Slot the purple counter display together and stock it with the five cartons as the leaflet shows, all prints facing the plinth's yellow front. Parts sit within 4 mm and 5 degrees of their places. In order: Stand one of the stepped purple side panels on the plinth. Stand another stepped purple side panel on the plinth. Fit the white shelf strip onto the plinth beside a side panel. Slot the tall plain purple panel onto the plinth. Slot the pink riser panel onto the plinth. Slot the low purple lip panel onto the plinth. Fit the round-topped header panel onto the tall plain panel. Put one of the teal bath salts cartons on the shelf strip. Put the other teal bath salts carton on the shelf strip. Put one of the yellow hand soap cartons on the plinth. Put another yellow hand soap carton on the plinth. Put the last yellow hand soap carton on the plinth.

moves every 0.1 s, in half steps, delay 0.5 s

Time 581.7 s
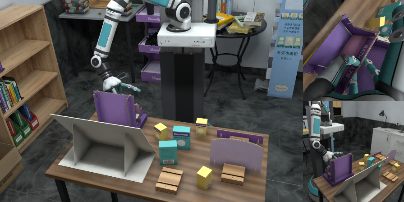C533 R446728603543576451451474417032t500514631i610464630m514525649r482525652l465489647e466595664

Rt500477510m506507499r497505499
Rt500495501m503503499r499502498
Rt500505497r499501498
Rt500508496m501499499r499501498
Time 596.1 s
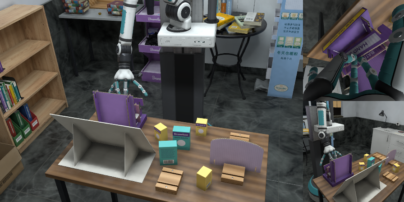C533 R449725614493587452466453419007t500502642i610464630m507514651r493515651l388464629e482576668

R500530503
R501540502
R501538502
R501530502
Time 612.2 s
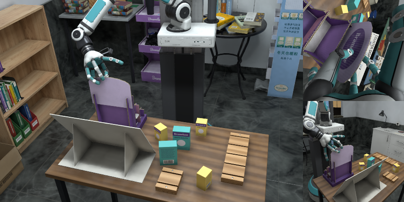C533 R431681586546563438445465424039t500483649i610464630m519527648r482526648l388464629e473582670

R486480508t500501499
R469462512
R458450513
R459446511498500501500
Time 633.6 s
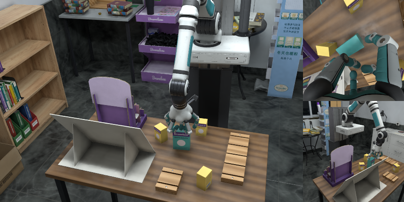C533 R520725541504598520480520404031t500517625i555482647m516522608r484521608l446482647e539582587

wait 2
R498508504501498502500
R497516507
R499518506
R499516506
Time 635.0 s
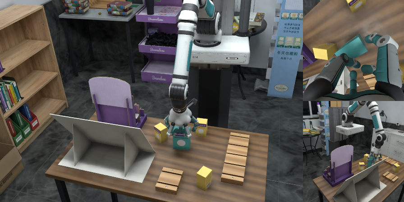C533 R519731543504598520481521404031t500517625i555482647m516522608r484521608l446482647e537585584

Ri488504500l513504500
Ri483505496l517506496
Ri483505496l517506496
Ri483504496l517505496
Ri482502496l518502496
Ri482501496
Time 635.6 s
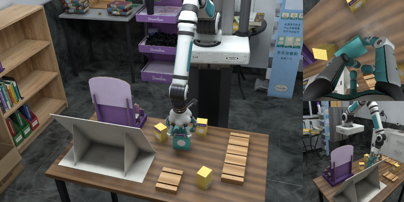C533 R519731543504598520481520404031t500517625i547485649m516522608r484521608l454485649e537586584

hold
Rl517502496
hold
hold
R500476503
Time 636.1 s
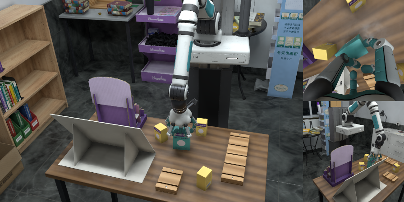C533 R519731543504598520481520404031t500517625i545488648m516522608r484521608l456488648e537586584

R501452504500506500500
R503430518497524500500
R504420534496542498500
R499430544496554498500
R496448547496562498500
R490462548498564497500
R484464550499564498500
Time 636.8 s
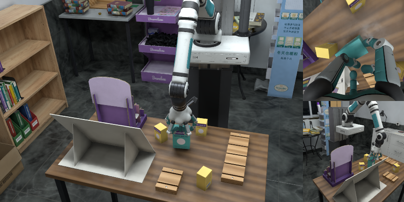C533 R519727543504598520479520404031t500517625i545488648m516522608r484521608l455488648e538583587

R479466554499564498500
R474468554498564501500
R467470554500564500500
R462472553500564500500
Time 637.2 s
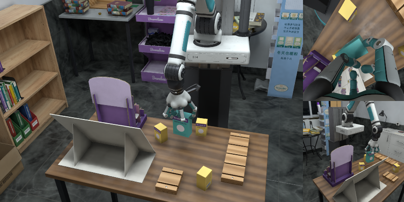C533 R520712552512598512441517421031t500517625i545488648m516522608r484521608l455488648e539569602

R459474553500564500500
R457474554500564500500
R456474555502564499500
R453474555503564500500
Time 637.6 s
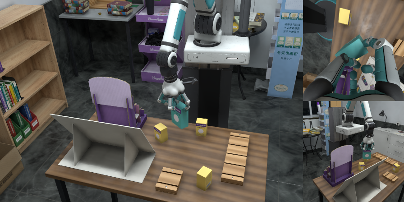C533 R515705563516599504411516457031t500517625i545487648m516522608r484521608l455488648e539563614

R452474553501564502500
R451474551500562500500
R449474553500562500500
R446474552500564500500
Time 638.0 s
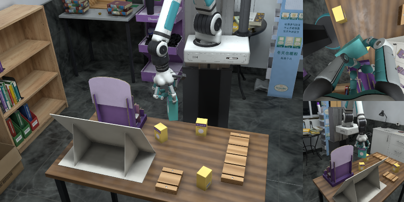C533 R507701572517598496401517498031t500517625i545487648m516522608r484521608l455488648e539560622

R448474551500564500500
R447474549500564500500
R445476548501564502500
R443476547501564502500
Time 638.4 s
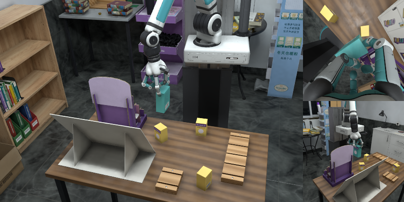C533 R495695585513598488414517548031t500517625i545487648m516522608r484521608l455488648e541557633

R442478546498564501500
R439478542497564500500
R438480541498562497500
R439486535498562497500
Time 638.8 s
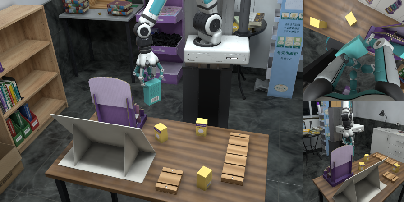C533 R485691594508598484442518579031t500517625i545487648m516522608r484521608l455488648e542556638

R439504518498556497500
R441520500498548497500
R460532484499528498500
R482530478498510501500
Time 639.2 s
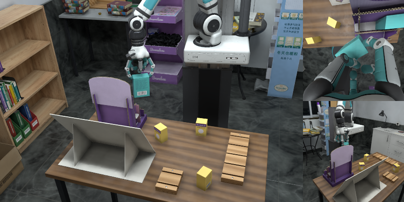C533 R470686605499598481491519598031t500517625i545487648m516522608r484521608l455488648e541555642

R497518485
hold
hold
R503496500500500500500
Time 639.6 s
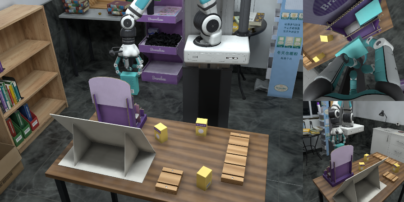C533 R458688607494598480529521593031t500517625i545487648m516522608r484521608l455488648e532558640

hold
hold
hold
hold
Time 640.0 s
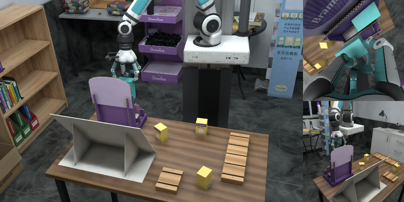C533 R456692605493598480530521593031t500517625i545487648m516522608r484521608l455488648e530559639

hold
R503496500
hold
hold
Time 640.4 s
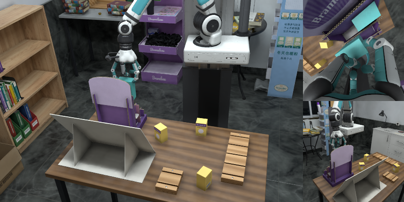C533 R456692604494598480531521593031t500517625i545487648m516522608r484521608l455488648e530559639

hold
R500504493
R497508482500502500500
R493506469
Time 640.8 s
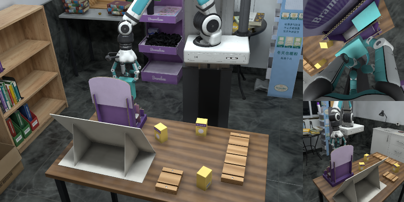C533 R456692604494598480531521593031t500517625i545487648m516522608r484521608l455488648e530559639

R487504458
R486504451
R485504454
R492514471
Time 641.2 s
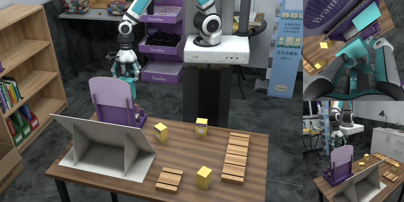C533 R456692604494598480531521593031t500517625i545487648m516522608r484521608l455488648e530559638

R499526491
R503526508494500502500
R506524515488500504500
R507520517486500505500
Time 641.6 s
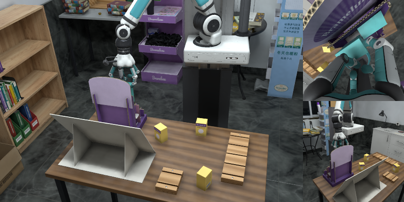C533 R453694594494598481531520593031t500517625i545487648m516522608r484521608l455488648e525562633

R507520517489500505500
R504514512492500503500
R503506505
R503504500
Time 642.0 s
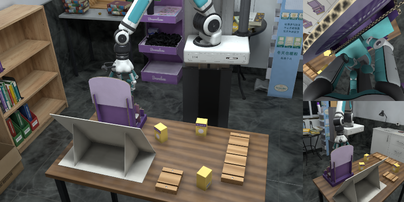C533 R453699592494598479531522593031t500517625i545487648m516522608r484521608l455488648e522564632

R503504500
R501502502
hold
R501498502
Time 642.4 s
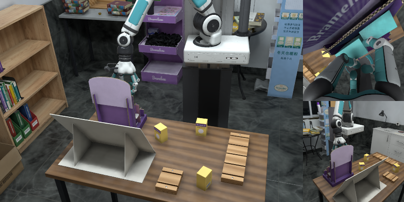C533 R453703595491595472530530590031t500517625i545487648m516522608r484521608l455488648e520565634

hold
Ri508497500l492497500
Ri515495500l485495500
Ri516495500l484495500
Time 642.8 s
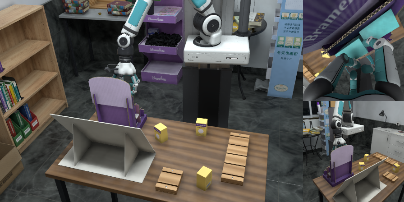C533 R453705594491595471530530590031t500517625i545487648m516522608r484521608l455488648e519565634

Ri511496499l488496499
Ri500499499l499498499
Ri495500499l504499499
hold
Rl503500500
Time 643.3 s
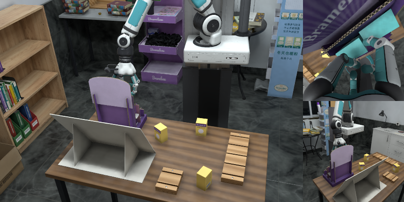C533 R453705595491595471530530590031t500517625i554484648m516522608r484521608l447485648e519565634

Rl502500500
hold
hold
R503478508
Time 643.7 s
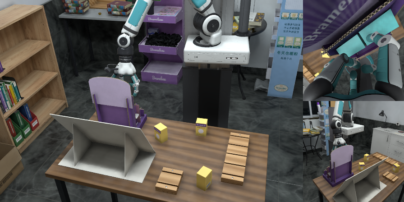C533 R453705595491595471530530590031t500517625i557482647m516522608r484521608l443483647e519565634

R509456513500498500500
R526438513503486500500
R546438510504470502500
R561458497506454501500
R570486485507442500500
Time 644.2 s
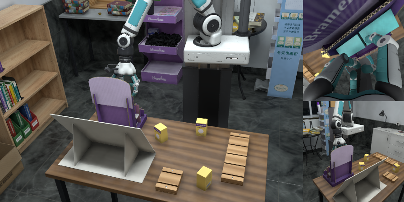C533 R453703595491595471531530590031t500517625i555483647m516522608r484521608l445483647e520564634

R572506477506436498500
R571512472505434497500
R570516471505434497500
R567518470504436495500
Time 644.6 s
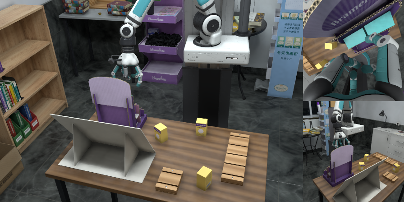C533 R462692597495596472511528595031t500517625i555483647m516522608r484521608l445483647e532559638

R564520470504436492500
R560522468504436492500
R558524464504438492500
R560524463505438489500
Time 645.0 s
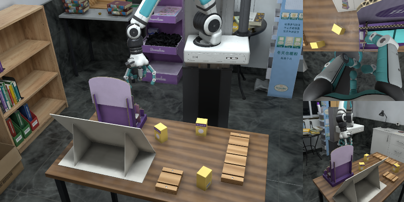C533 R476694592507597477471524593031t500517625i555483647m516522608r484521608l445483647e534558636

R557526463505436489500
R554526462504436488500
R554526462504438488500
R554526462505438487500
